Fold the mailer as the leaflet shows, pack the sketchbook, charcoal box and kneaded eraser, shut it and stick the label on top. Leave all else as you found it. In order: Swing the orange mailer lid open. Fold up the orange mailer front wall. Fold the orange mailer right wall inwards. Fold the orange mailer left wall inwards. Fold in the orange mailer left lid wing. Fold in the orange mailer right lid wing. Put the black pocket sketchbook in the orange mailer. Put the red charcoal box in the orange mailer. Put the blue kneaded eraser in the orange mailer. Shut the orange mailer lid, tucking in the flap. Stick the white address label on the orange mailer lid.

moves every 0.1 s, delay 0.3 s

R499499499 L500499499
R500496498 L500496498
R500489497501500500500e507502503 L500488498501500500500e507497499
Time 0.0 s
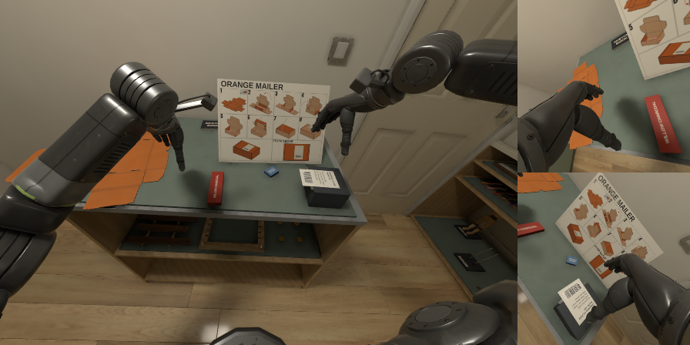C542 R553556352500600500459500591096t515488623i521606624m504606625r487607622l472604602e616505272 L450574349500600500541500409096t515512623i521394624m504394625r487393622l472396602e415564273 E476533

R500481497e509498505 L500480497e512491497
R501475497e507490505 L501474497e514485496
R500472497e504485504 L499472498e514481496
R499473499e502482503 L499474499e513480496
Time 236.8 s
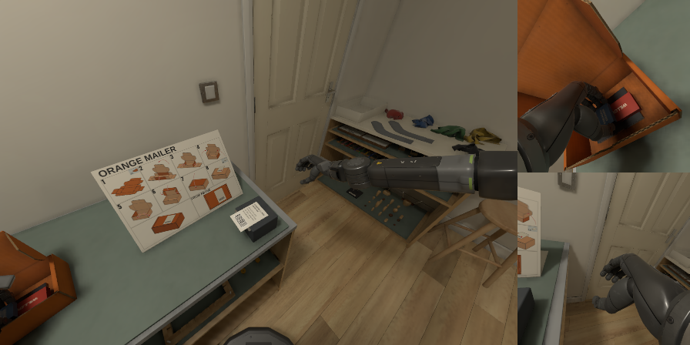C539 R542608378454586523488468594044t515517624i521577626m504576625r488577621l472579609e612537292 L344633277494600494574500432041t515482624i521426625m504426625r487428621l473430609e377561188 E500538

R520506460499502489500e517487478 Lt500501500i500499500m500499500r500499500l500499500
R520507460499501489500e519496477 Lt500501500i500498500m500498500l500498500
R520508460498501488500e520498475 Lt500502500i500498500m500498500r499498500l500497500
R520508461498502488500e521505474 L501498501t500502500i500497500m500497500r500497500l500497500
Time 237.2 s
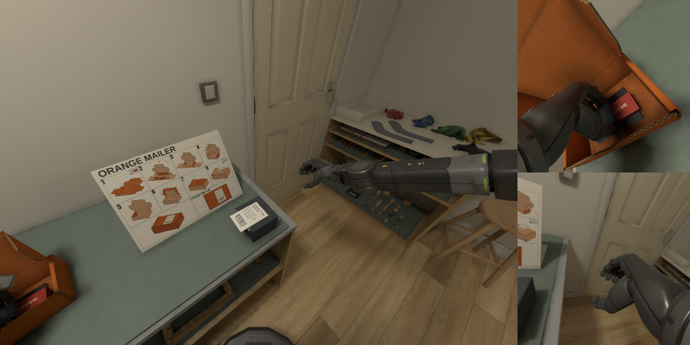C539 R547609369462590523487470595044t515517624i521577626m504576625r488577621l472579609e616532286 L344633277494600494574500432042t515483624i521425625m504426625r487428621l473430609e377561188 E500538

R519508461498502488500e523511472 L501490501t500505500i500495500m500494500r500493500l500493500
R519507461499501488500e523517470 L502481500t500508500i500491500m500491500r500488500l500485500e504497495
R519508462498501488500e521521470 L506473496r500490500e506496491
R518508464498501489500e518523471 L513468494500501500500e509495488
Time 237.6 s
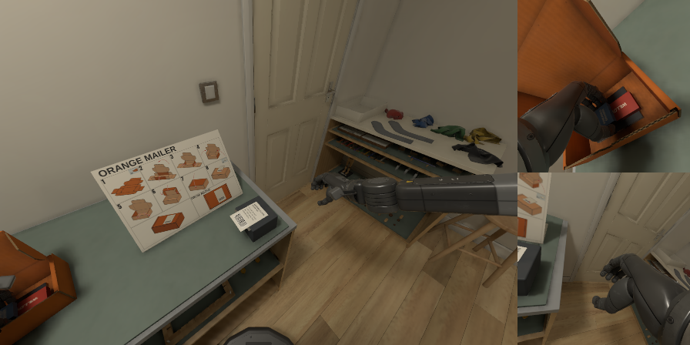C539 R555612353477595522485474595044t515517624i521577626m504576625r488577621l472579609e623533278 L344633277495600494574500432046t515485624i521423625m504423625r487425622l473427609e377561188 E500538

R512505478499501493500e511514481 L526474503501505500500e506496491
R505502493 L540484515502510500500r501500500e501499499
L544493525503513500500e496501506
L543498530503514500500e491503514
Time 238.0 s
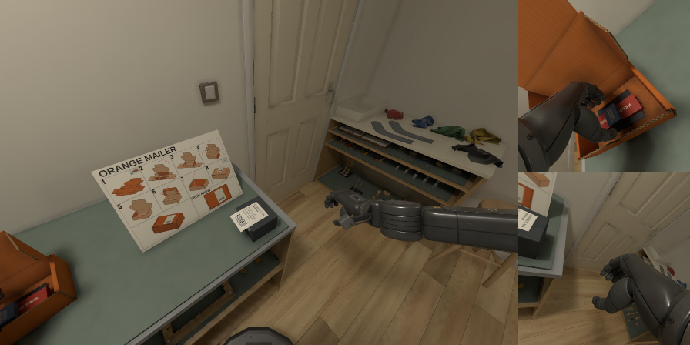C539 R563616336494598521483478596044t515517624i521577626m504576625r488577621l472579609e632542265 L347623275494600494573500432062t515492624i521414625m504415625r487414622l473412609e380560184 E500538

L542501531503514500500e488504519
L542500531503513499500e485502524
L542501531503513499500e483500529
L541502533503513500500e484501532
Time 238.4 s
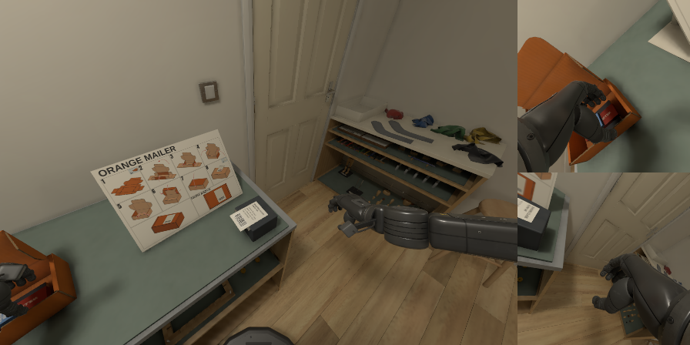C539 R564616334497598521483479596044t515517624i521577626m504576625r488577621l472579609e633543263 L367618286493600500558504419063t515493624i521414625m504415625r488414622l473412609e376560189 E500538

L541502533503513500500
L541501533503513499500
L542501532503513499500
L542501532503513499500
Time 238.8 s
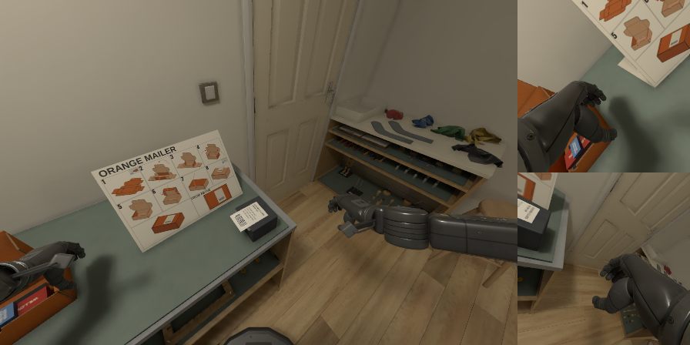C539 R564616334497598521483479596044t515517624i521577626m504576625r488577621l472579609e633543263 L383619298494600505543507410063t515493624i521414625m504415625r488414622l473412609e371561200 E500538

L541500531504513500500
L541500531504513500500
L542499531503514499500
L543498530503514499500
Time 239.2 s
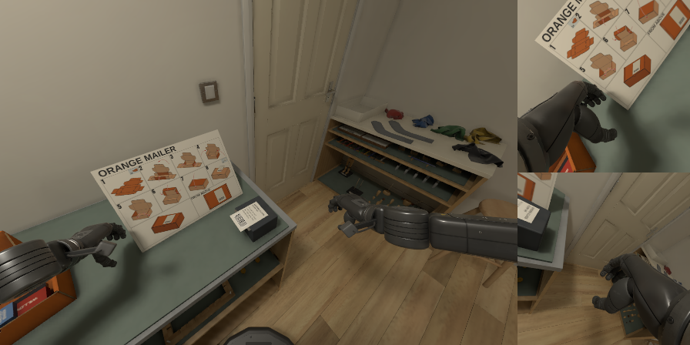C539 R564616334497598521483479596044t515517624i521577626m504576625r488577621l472579609e633543263 L401620312496599510524511404063t515493624i521414625m504415625r488414622l473412609e365558219 E500538

L543497529503513500500e507490553
L543496526503513500500e510488550
L542491517504513500500e511491539
L538489508503512500500e508493527
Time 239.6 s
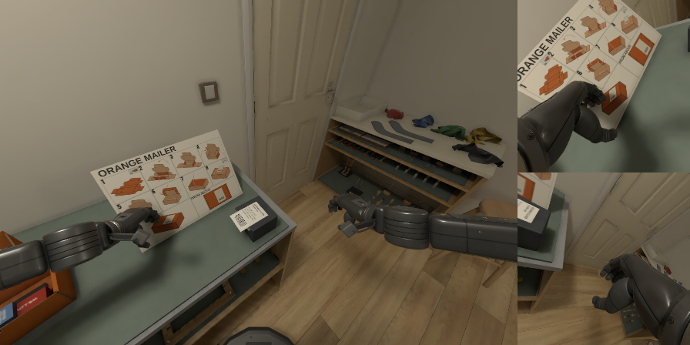C539 R564616334497598521483479596044t515517624i521577626m504576625r488577621l472579609e633543263 L422620327500599516502516401063t515493624i521414625m504415625r488414622l473412609e365553248 E500538

L523492502502508499500
L508496500
hold
hold
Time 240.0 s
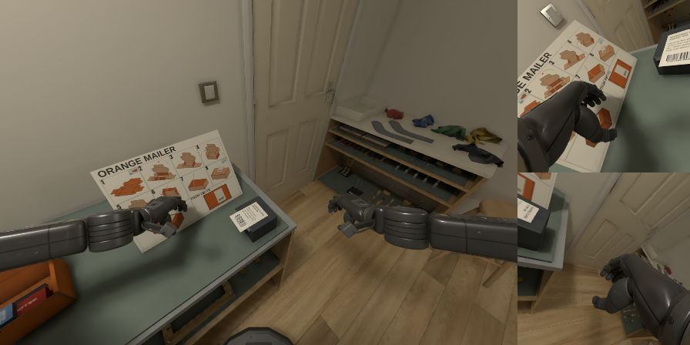C540 R564616334497598521483479596044t515517624i521577626m504576625r488577621l472579609e633543263 L437617333502598520485520403063t515493624i521414625m504415625r488414622l473412609e368550260 E500538

hold
hold
B498503503
B492510512
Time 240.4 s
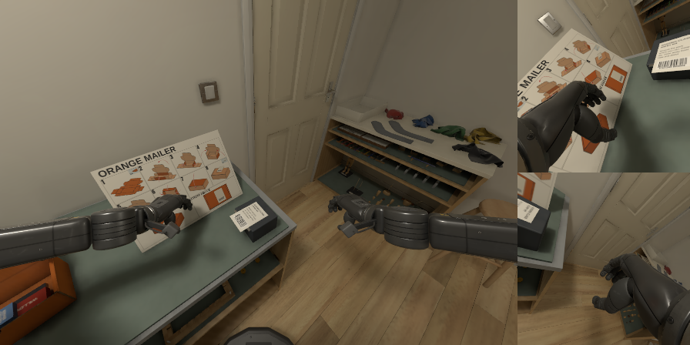C539 R564616334497598521483479596044t515517624i521577626m504576625r488577621l472579609e633543263 L439616334504598521483521404063t515493624i521414625m504415625r488414622l473412609e369550261 E500538

B483521524
B475531534
B468539543
B463544550
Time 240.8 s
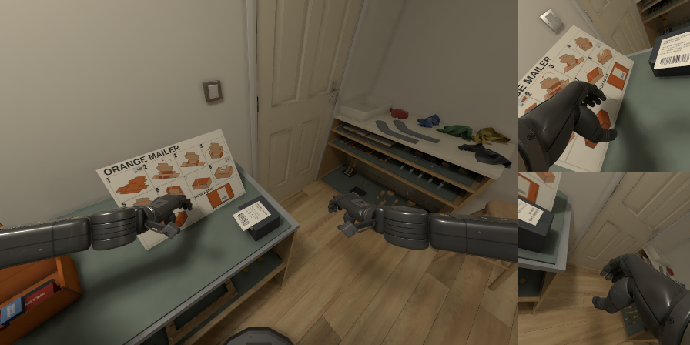C540 R563617334496598520483480596044t515517624i521577626m504576625r488577621l472579609e630543261 L438616333503598520483520404063t515493624i521414625m504415625r488414622l473412609e366550259 E500538

B461545552
B461545552
B465541548
B471535541
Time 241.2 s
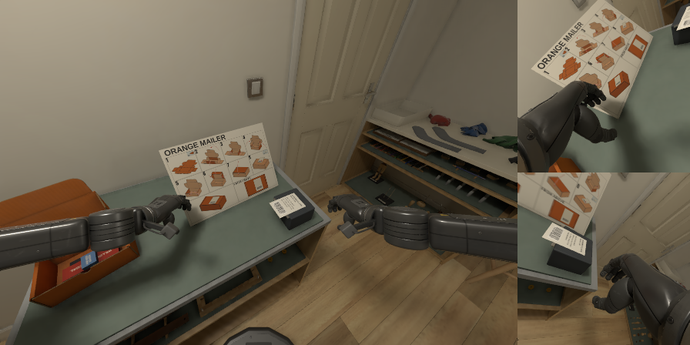C540 R564616334497598521483479596044t515517624i521577626m504576625r488577621l472579609e633543262 L439616333504598521483521404063t515493624i521414625m504415625r488414622l473412609e369550260 E500538

B477528531
B486518520
B494508509
B498507508
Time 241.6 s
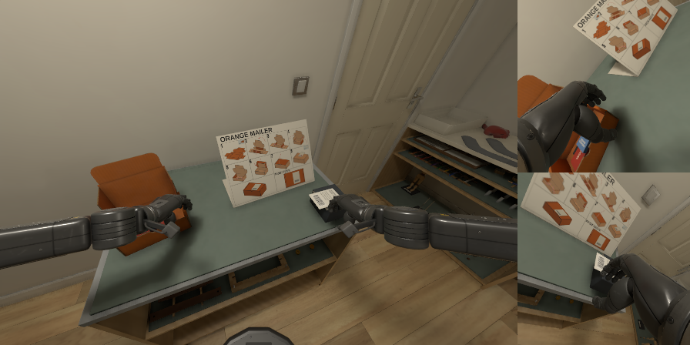C539 R565616335497598521483479596044t515517624i521577626m504576625r488577621l472579609e634543263 L440616334504598521483521404063t515493624i521414625m504415625r488414622l473412609e370550262 E500538

B497517516
B494531528
B490543538
B487552547
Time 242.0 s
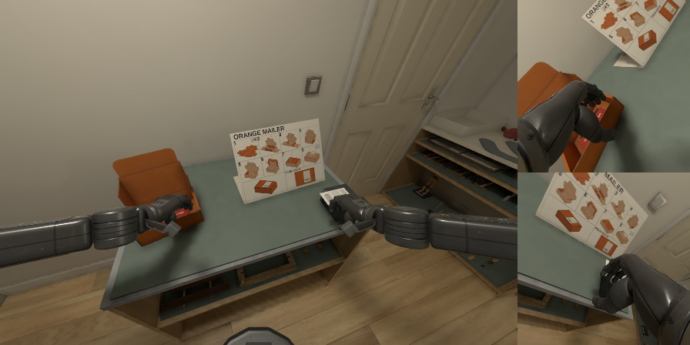C540 R564617334496598520483479596044t515517624i521577626m504576625r488577621l472579609e630543262 L439616333503598520483521404063t515493624i521414625m504415625r488414622l473412609e366550260 E500538

B486556551
B486557551
B487553548
B488548545
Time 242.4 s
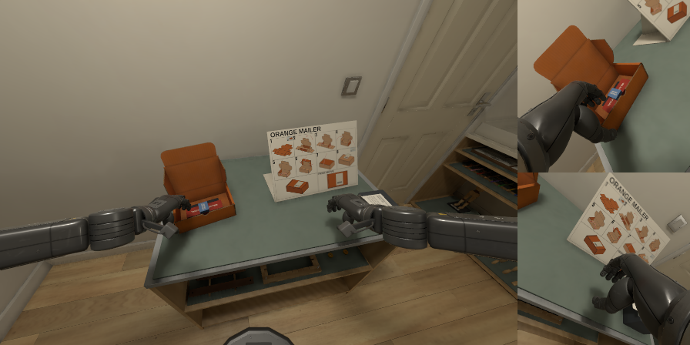C540 R563616334497598521483479596044t515517624i521577626m504576625r488577621l472579609e636543261 L438617333504598520483521404063t515493624i521414625m504415625r488414622l473412609e372550263 E500538

B490539537
B493528527
B497516515
hold
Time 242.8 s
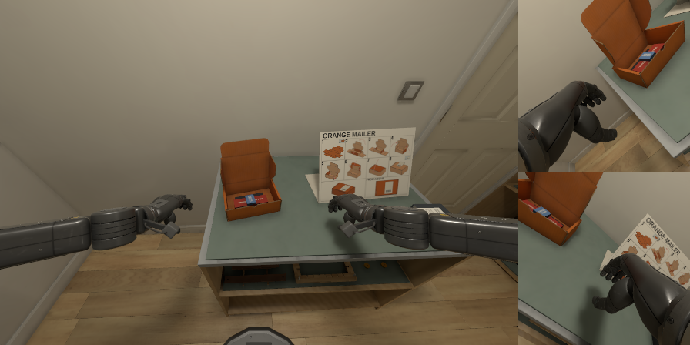C539 R565616334497598521483479596044t515517624i521577626m504576625r488577621l472579609e634543263 L440616334504598521483521404063t515493624i521414625m504415625r488414622l473412609e370550261 E500538

hold
hold
hold
hold
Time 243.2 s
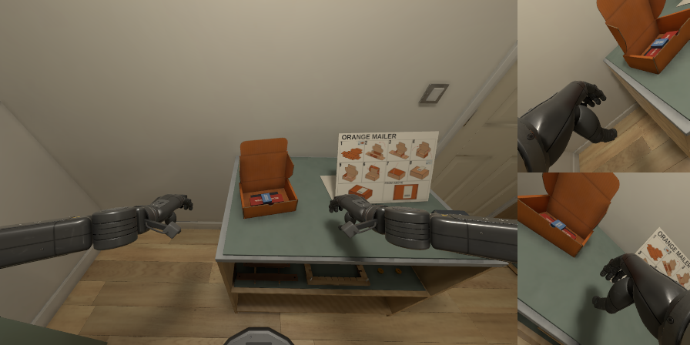C539 R565616334497598521483479596044t515517624i521577626m504576625r488577621l472579609e633543262 L440616334504598521483521404063t515493624i521414625m504415625r488414622l473412609e369550261 E500538

hold
hold
hold
hold
